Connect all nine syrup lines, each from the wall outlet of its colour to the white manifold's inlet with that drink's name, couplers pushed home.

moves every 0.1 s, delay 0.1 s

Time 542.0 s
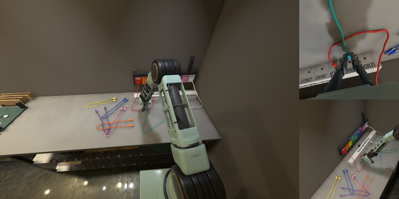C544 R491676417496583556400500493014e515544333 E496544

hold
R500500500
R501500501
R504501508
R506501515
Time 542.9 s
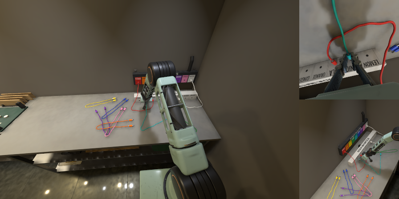C544 R492676423496583556400500493014e509547333 E496544

R499498511
R499496513502500500500
R498495515503500500500
R498495516504500500500
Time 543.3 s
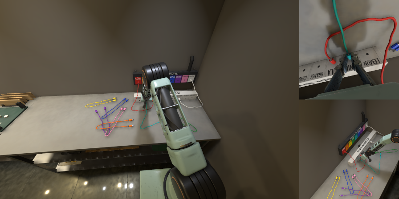C544 R492676426496583556400500493014e506549333 E496544

R498495518
R498494520505500500500
hold
hold
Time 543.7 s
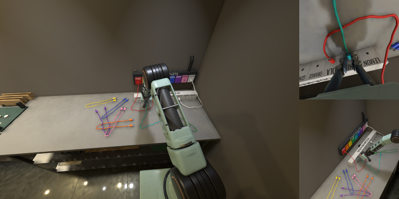C544 R492677428496582557400500493014e508549335 E496544

R498494517
hold
hold
R498496516
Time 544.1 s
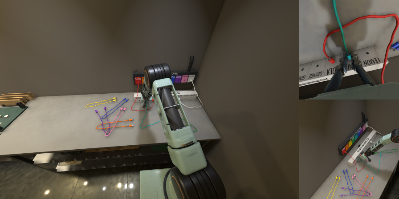C544 R492677428496582557400500493014e508549335 E496544

R499498513502500500500
R500501507500500500500e481504496
R500500503500501500500e469503491
R499499501500501499500e474503491
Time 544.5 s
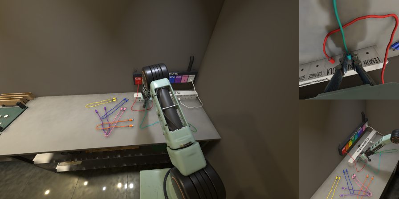C544 R492677427496583556400500493014e501550332 E496544

R500498499500500500500e484501494
Re493500497
hold
hold
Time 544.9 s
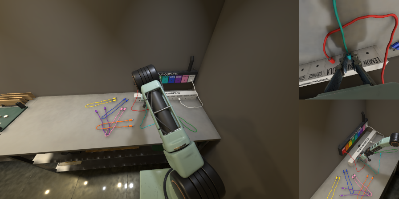C544 R492677427496583556400500493014e497550330 E496544

hold
R500498499499500500515
hold
R500499499
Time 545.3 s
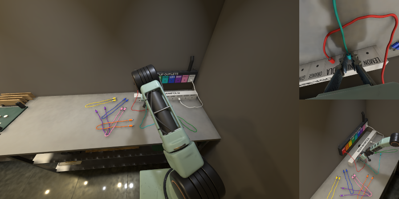C544 R492676427495583556400499493021e497550330 E496544

Re497501499
R500495495500501499500
R502484488e510479493
R501473479501501498500e518467488
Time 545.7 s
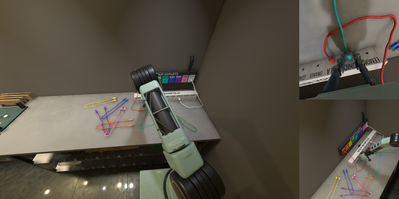C544 R492674425497583555400500493029e498547328 E496544

R503465473501502498500e517461481
R505463469502503497500
R509463467502503495500
R516469469503505492500e502469472
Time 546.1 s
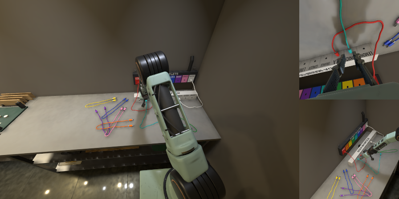C544 R493659414502582558400504497029e503530318 E496544

R527476474505508489500e498479477
R534487479505508487500
R540496485504504488500
R540503491502498493500
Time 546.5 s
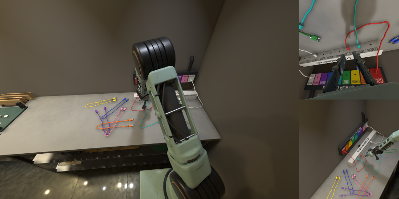C544 R505649404520576562402520506029e503523311 E496544

R535508496499490499500e539494511
R530511498497485503500e559494515
R529511498495483505500e568497513
R526510498495482505500e569501508
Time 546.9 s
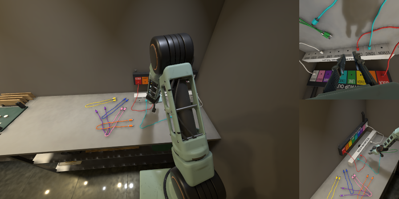C544 R520653402510576564403521491029e524521316 E496544

R525509498495484504500e569505504
R523510497495485503500e572510501
R524510498495484503500e576516497
R528510499495483503500e575520493
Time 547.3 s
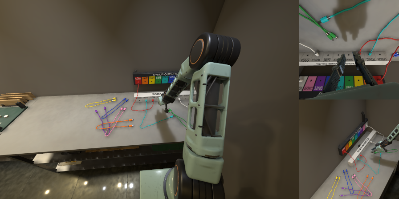C544 R530657401491581558407514467029e555525317 E496544

R529510499495482504500
R529510499494482504500
R528511499494482503500
R525511499494483502500
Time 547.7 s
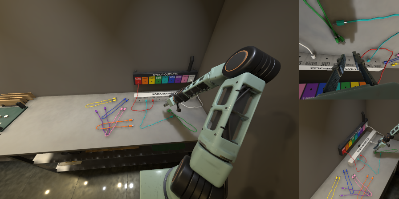C544 R542661401473584547418505443029e576534314 E496544

R521513498495486501500
R513513499497490501500e502512509
R506509499498495500500e498507507
Re498502503
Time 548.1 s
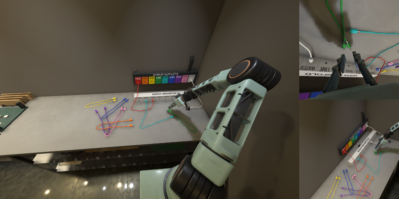C544 R550666400464586535430500428029e579540317 E496544

R500500500
hold
hold
R498501502497499503500
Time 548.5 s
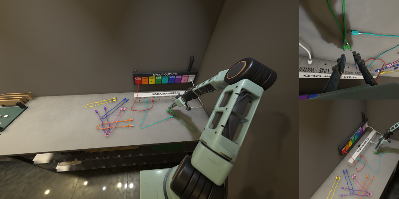C544 R550667400464587535431500428029e579540317 E496544

R496503504493497507500e493511513
R495505505489496509500e488517521
R493505506487496511500e485523525
R492505506487496512500e484530528
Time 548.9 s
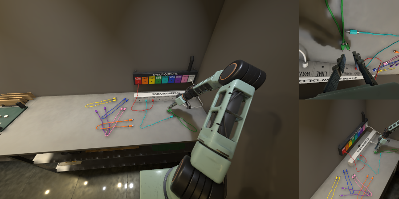C544 R549668402454586522435484426029e574547325 E496544

R492505506486495512500e484537528
R492506506486495511500e485541525
R493507505488496510500e489545523
R495509504491497507500e491540517
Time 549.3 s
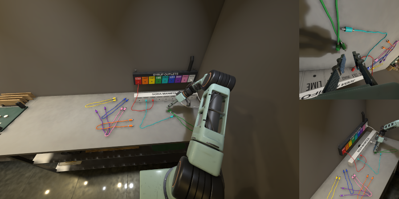C544 R545671404439579502445458428029e568564336 E496544

R497512502494498504500e491531512
R498515501e492521508
R499515501500500501500e492515506
R502510502e495511504
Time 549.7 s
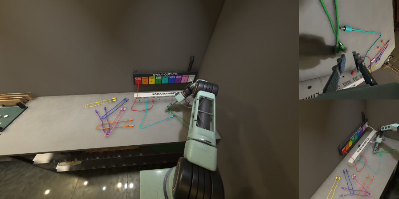C544 R544676405434575494449450430029e564575340 E496544

R504503505
R509500512
R514500520
R511493515501500499500
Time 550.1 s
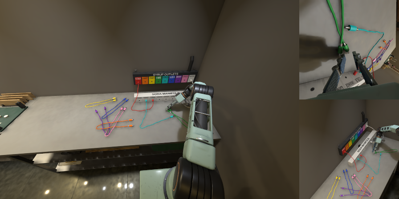C544 R547678409434575494449450430029e564584342 E496544

R504482501503500498500
R500478492507501495500
R500487488511501492500
R500494487513500490500
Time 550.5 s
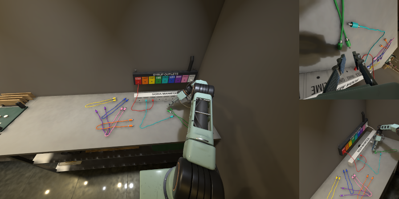C544 R549671409438579500447458427029e563566339 E496544

R500495486514499490500
R501496486514499490500e498455480
R501497486514500490500e501460478
R501497487512500490500e502467480
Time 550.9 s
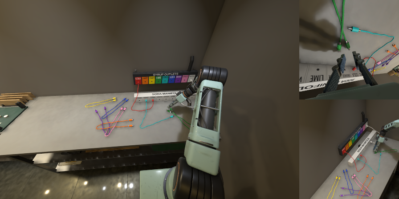C544 R549669404451585518442484420029e562545330 E496544

R501497489510500492500e503476483
R501498493506500495500
R500500497502500498500
hold
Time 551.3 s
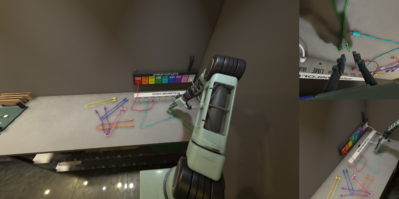C544 R549668400459587529441500419029e563538326 E496544

hold
R499511499500500500493
R499521498
R499524498
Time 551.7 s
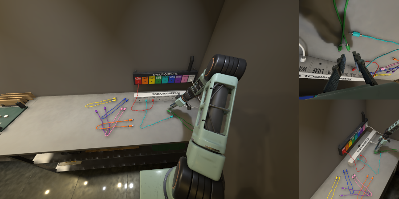C544 R549671399460587529441500419023e564541327 E496544

R500520499
R499517499
R500514500
R500508500
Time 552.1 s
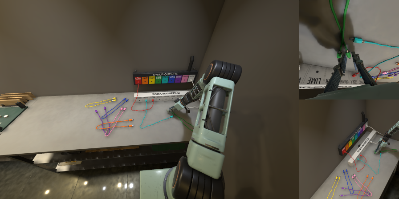C544 R549680399459587529441500419022e566546329 E496544

R500502500500500500491
R501499501
hold
R501500501
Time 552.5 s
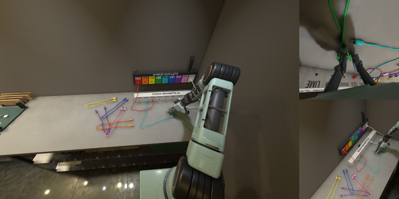C544 R549681399460587529441500419015e566547330 E496544

hold
R500500500500500500492
R500500500500500500492
R500500500500500500492
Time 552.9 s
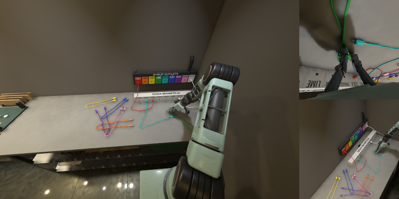C544 R549681399459587529441500419015e566547330 E496544

hold
hold
hold
R500487500502502496500e497485493
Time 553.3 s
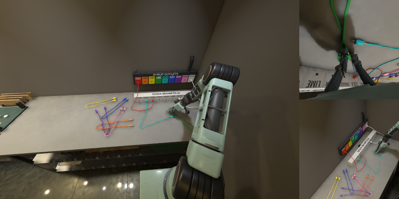C544 R549681399459587529441500419014e566547330 E496544

R501474500504504491500e490470485
R501467498506505487500e482462481
R502469496506506485500e478463480
R503471495506508484500
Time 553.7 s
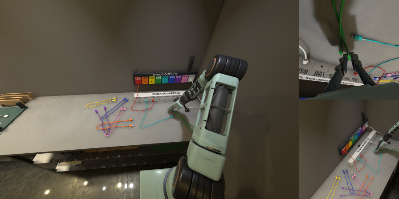C544 R550670399474589538437514423014e560532322 E496544

R503474493506508484500
R503476493506508484500
R504477493506509484500
R504478493506510484500
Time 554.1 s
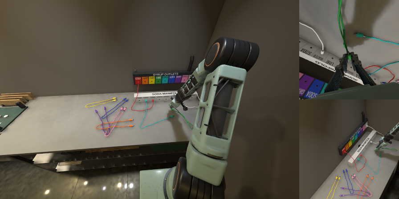C544 R551659396501588548435537434014e550522314 E496544

R504477493505510484500
R505470492502510489500
R505462492499509494500e472480476
R506459492497508499500e498480471
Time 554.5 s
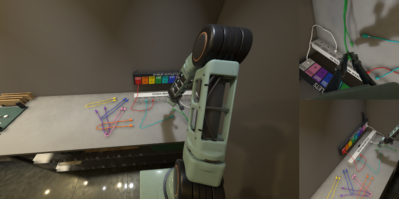C544 R553647393525583550434552446014e537514307 E496544

R507459492496508503500e516483469
R507456493496507505500
R506451492496507505500
R506447492495508506500
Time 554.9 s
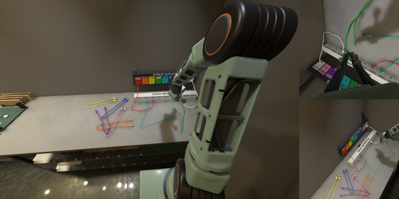C544 R556628389527586542427547451014e542506292 E496544

R506446492495509507500
R507445492496508507500
R507444492496508507500
R507444492496509507500
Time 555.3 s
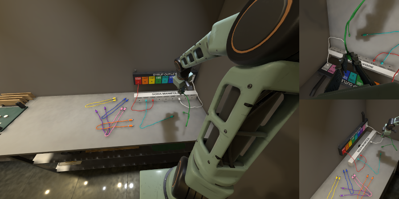C544 R558604384523592533417536458014e542502280 E496544

R508445493496509507500
R508447494497510508500
R509455499498511510500
R510470505499512511500
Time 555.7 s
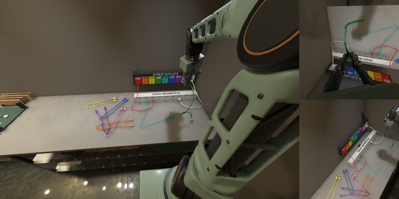C544 R561582381516595526408523468014e541501276 E496544

R508505515500510510500
R505535522502508508500
R502550525504505505500
R500552522505503503500
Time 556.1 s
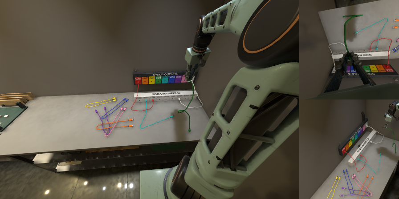C544 R563587387505597524402510481014e547504285 E496544

R499553520504502503500
R499553521504502503500e517513524
R500553522504502502500
R500553521505502502500
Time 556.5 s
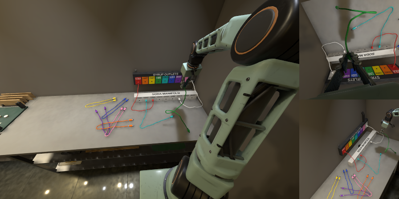C544 R562610396502596529401506485014e554510296 E496544

R499553521505502502500
R500553521504502502500
R500552521504502502500
R499552521505502503500
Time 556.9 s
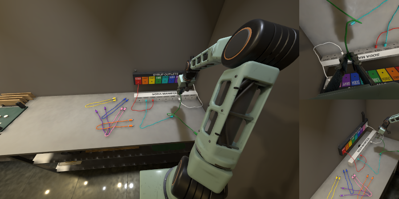C544 R562633405499594534401504488014e558520309 E496544

R499549521504502502500
R500548520503502501500
R499546520503501501500
R499542518502501501500
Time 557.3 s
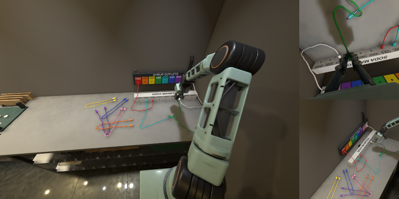C544 R561654413498593537400501491014e561533322 E496544

R500539517
R500537517
R500532515501500500500
R500523511
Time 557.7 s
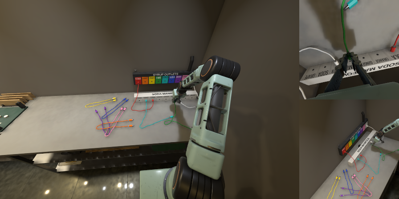C544 R561671420497592538400500492014e561546331 E496544

R500512505
hold
hold
R500500500
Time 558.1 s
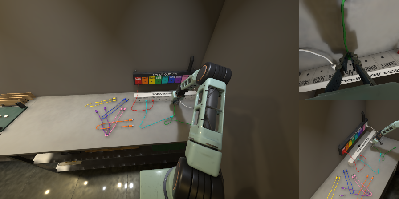C544 R561676423497592539400500492014e561549333 E496544

hold
R502499506
R505498514
R505499516500501501500
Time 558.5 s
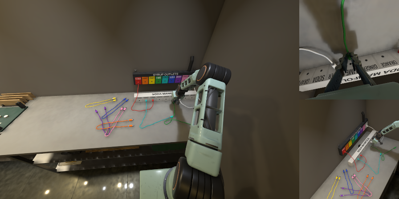C544 R561675425497592539400500492014e562551333 E496544

R502500512
R500500510501500500500
R499499511
R499500508
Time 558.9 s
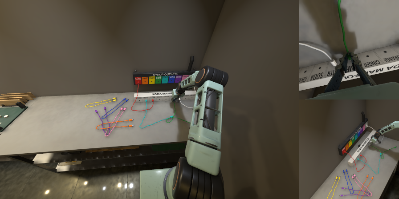C544 R562676430496592539400499493014e562554335 E496544

hold
R500499504
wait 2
R499498507502500500500
R499497512503500500500
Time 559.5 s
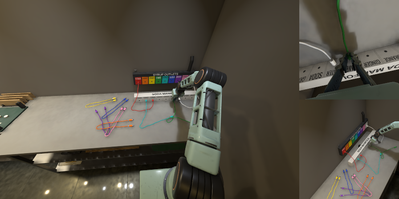C544 R562676431497592538400499493014e562555336 E496544

R499497515
R499496517504500500500
R499496518505500500500
R498496521506500500500
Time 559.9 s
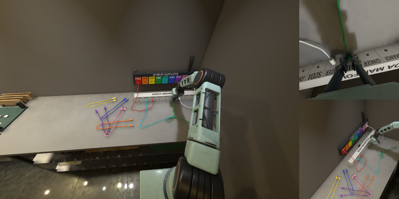C544 R562676433496592538400499493014e562557337 E496544

R498496521507500500500
hold
hold
hold
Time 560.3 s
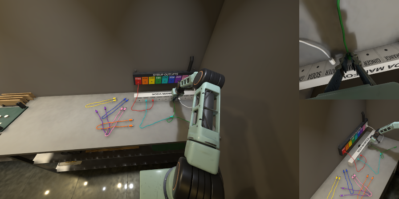C544 R562676434496592539400499492014e562557337 E496544

R499495517505500500500
hold
hold
R498497516
R498499514
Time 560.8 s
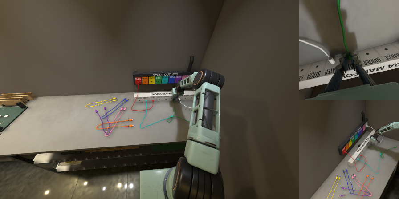C544 R562676434496592539400499492014e562557337 E496544

R499499509503500500500
R499499504500500500500
R499500501
R499500499500500500500
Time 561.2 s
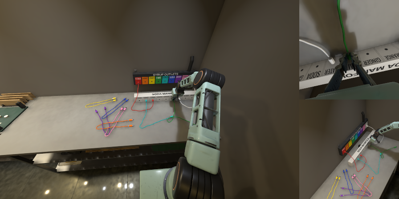C544 R562676433496592539400499492014e562556336 E496544

hold
hold
R500500499499500500515
hold
hold
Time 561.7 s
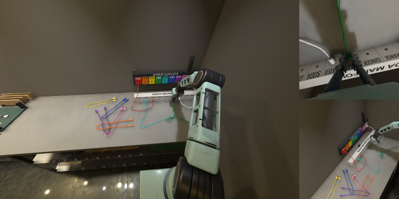C544 R562676433496592539400499492023e562556336 E496544

hold
hold
hold
R500493496500502500500
R501481491501506500500
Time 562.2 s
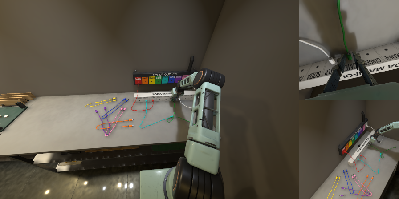C544 R562675432497592538400499493029e561555335 E496544

R501468485502510500500
R502460480502513500500
R504459477502515500500
R506464476502517500500
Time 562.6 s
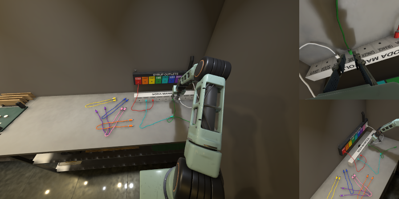C544 R563659424504591542401499511029e554538328 E496544

R508474476501519499500
R509483477501519499500
R510491479502519499500
R512496480502519499500
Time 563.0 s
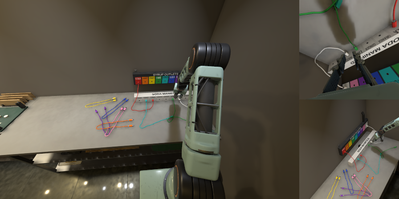C544 R567651414517589542408499538029e541527322 E496544

R512500480502519499500
R512503480502519499500
R512505480501520498500
R512506480501519498500
